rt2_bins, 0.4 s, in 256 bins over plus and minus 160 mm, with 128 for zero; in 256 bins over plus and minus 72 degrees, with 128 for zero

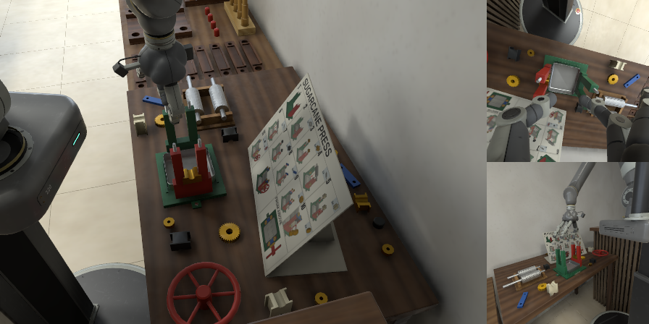R 297 284 259, -5 8 -100, -50 86 9, 41, tips 0 -33 176, 30 125 157, 0 31 178, -30 124 157. Base. Camera 532 -427 845, -6 68 -73, 100 9 0

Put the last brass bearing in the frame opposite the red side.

0 186 118 141 129 126 128 164 128 125 128 128 128 128 128 131 128 128 128 128 128 128 128
